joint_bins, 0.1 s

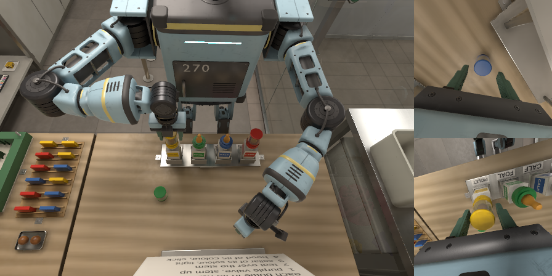R joints 96 41 -88 133 -92 92 92, 299 -139 181, 0 0 -100, 0 100 0, 56. L joints 95 13 -103 57 93 -77 -97, 576 118 85, 0 1 -100, 64 -77 -1, 64. Torso joints 512. Base. Camera 678 -50 863, -48 5 -88, 2 100 4

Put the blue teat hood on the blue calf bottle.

130 128 130 128 131 129 128 130 127 128 128 127 127 129 128 148 128 128 128 128
